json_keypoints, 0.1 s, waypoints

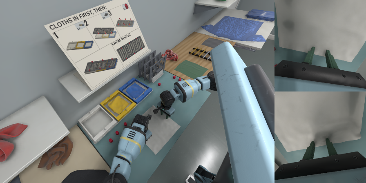R 496 -151 14, -1 -1 -100, 100 -4 -1, 36. L 507 68 15, -1 1 -100, -100 5 1, 36. Base. Camera 281 257 821, 50 -42 -76, -72 -69 -9
{"right": {"points": [497.7, -150.0, 133.9, 468.3, -149.4, 14.2, 524.6, -151.8, 13.6]}, "left": {"points": [508.1, 67.3, 134.8, 478.9, 69.6, 15.1, 535.2, 67.0, 14.5]}, "base": [0.0, 0.0, 0.000]}

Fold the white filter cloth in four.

{"right": {"points": [497.8, -150.2, 131.6, 468.4, -149.6, 11.9, 524.7, -152.0, 11.3]}, "left": {"points": [508.2, 67.2, 131.8, 478.9, 69.4, 12.1, 535.2, 67.3, 11.6]}, "base": [0.1, 0.0, 0.000]}
